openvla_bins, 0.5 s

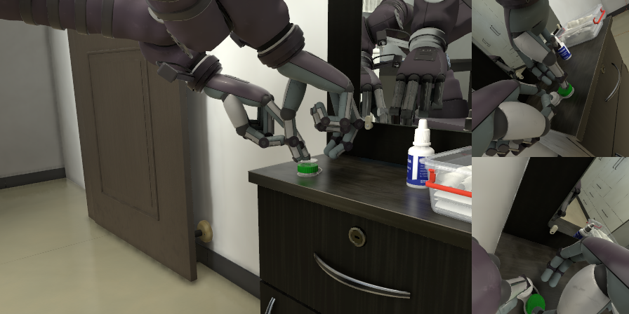R 117 -10 636, 4 96 28, 97 -11 23, 37, tips 15 16 140, 23 68 140, 6 68 140, -9 33 70, -22 32 62. L 35 6 698, 22 96 19, -97 18 18, 0, tips 35 -89 105, 30 -119 140, 5 -32 67, -9 -30 61, -22 -30 56. Camera 789, -4 -98 -21

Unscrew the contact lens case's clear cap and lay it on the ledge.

123 128 129 129 146 133 83 128 128 128 128 128 128 128 128 128 128 128 128 128 128 128 128 128 128 128 128 128 0 128 128 128 128 129 128 128 128 128 128 128 128 128 128 128
